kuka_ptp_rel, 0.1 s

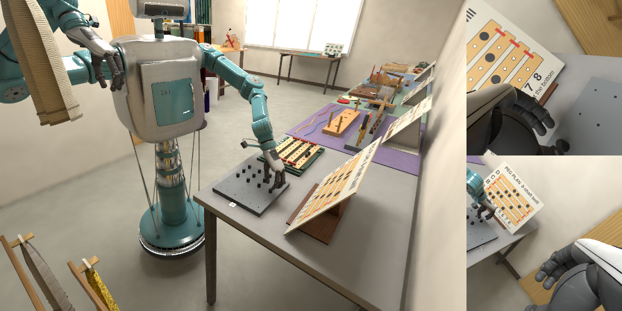R joints 70 75 -15 127 -84 103 -150, 356 -330 433, 0 0 -100, 95 30 0, 33, tips 15 23 124, 24 71 125, 6 70 125. L joints 72 16 -89 58 45 -46 50, 638 97 45, 0 0 -100, -99 16 0, 26, tips 15 -26 125, 24 -67 126, 6 -67 126. Torso joints 359. Base. Camera 1042 -542 595, -60 62 -50, 70 71 4

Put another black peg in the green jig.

R: GRIP(32.7)
L: PTP_REL {A1 -0.48, A2 -0.47, A3 -0.02, A4 -1.03, A5 -0.18, A6 0.67, A7 -0.20}
L: GRIP(25.5)
